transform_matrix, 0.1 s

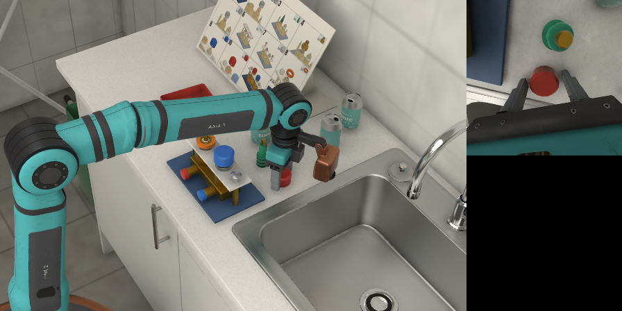R 663 181 15, 0 0 -100, 60 80 0, 62. Camera 318 -1035 1335, 13 70 -71, 99 -17 2
matrix: -0.799 0.601 -0.003 0.663 0.601 0.799 -0.002 0.181 0.001 -0.004 -1.000 0.015; gripper: 0.062

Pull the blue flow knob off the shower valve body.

matrix: -0.800 0.600 -0.002 0.663 0.600 0.800 -0.002 0.181 0.000 -0.003 -1.000 0.022
